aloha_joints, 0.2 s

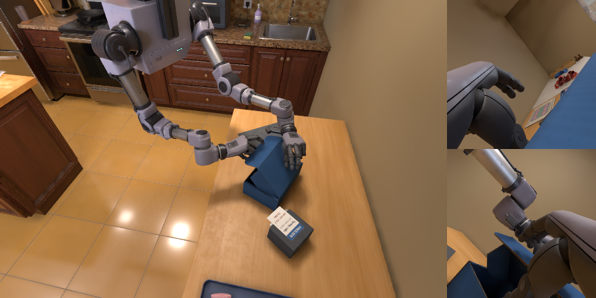R joints 6 -7 101 68 -58 -74, 544 -18 161, 50 59 -64, 32 56 76, 86, tips 15 -3 124, 25 97 125, 5 97 125, -11 40 66, -27 37 59. L joints 39 -9 57 68 -48 -75, 715 -16 175, 45 -55 -70, -44 55 -71, 91, tips 16 6 124, 25 -100 125, 5 -100 125, -11 -40 66, -27 -38 59. Torso joints 620. Base. Camera 859 -647 858, -43 56 -71, 80 60 0
[0.677, -0.149, 0.991, 1.181, -0.846, -1.313, 0.95, 0.016, 0.006, 0.124, 0.025, -0.100, 0.125, 0.005, -0.100, 0.125, -0.011, -0.040, 0.066, -0.027, -0.038, 0.059, 0.102, -0.125, 1.761, 1.189, -1.015, -1.284, 0.89, 0.015, -0.003, 0.124, 0.025, 0.097, 0.125, 0.005, 0.097, 0.125, -0.011, 0.040, 0.066, -0.027, 0.037, 0.059, 0.620, 0.000, 0.000, 0.000]

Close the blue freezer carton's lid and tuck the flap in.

[0.668, -0.148, 0.997, 1.182, -0.846, -1.313, 1.00, 0.017, 0.015, 0.122, 0.025, -0.100, 0.125, 0.005, -0.100, 0.125, -0.011, -0.040, 0.065, -0.027, -0.038, 0.059, 0.099, -0.125, 1.764, 1.190, -1.015, -1.284, 0.89, 0.016, -0.003, 0.124, 0.025, 0.097, 0.125, 0.005, 0.098, 0.125, -0.011, 0.040, 0.066, -0.027, 0.037, 0.059, 0.619, 0.000, 0.000, 0.000]
